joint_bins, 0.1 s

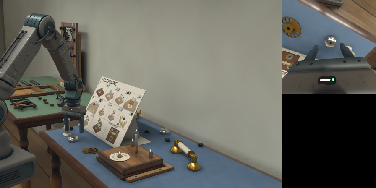R joints -6 37 9 110 -10 35 6, 528 103 59, -1 -1 -100, -25 97 0, 76. Torso joints 498. Base. Camera -472 -1145 606, 75 62 -23, 64 -77 2

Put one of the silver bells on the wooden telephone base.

128 128 128 128 128 128 128 176 128 128 128 128
